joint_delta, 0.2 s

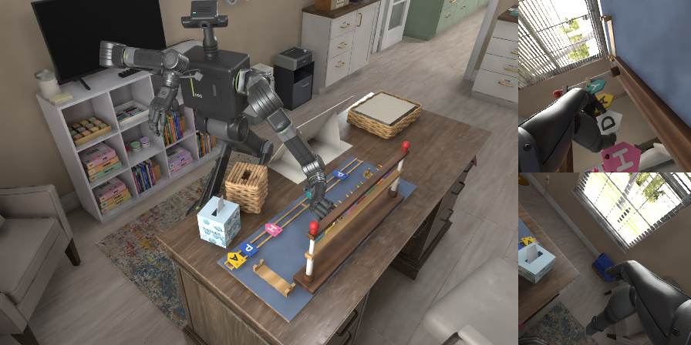R joints 120 7 -86 97 -99 94 -91, 430 76 1148, 0 0 -100, 100 0 0, 96, tips 15 -12 123, 21 106 124, 4 106 125, -13 107 122, -28 104 102. L joints 112 27 136 99 164 67 -39, 406 701 915, 27 89 -38, -96 29 0, 27, tips 15 -17 124, 15 -74 126, 6 -44 66, -10 -42 59, -22 -41 53. Torso joints 280. Base. Camera 1325 866 1838, -70 -35 -62, -43 90 -1

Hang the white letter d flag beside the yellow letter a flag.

L498501501499500501500485t501488498i501511498m500499498r500499498l500499498 B500500500
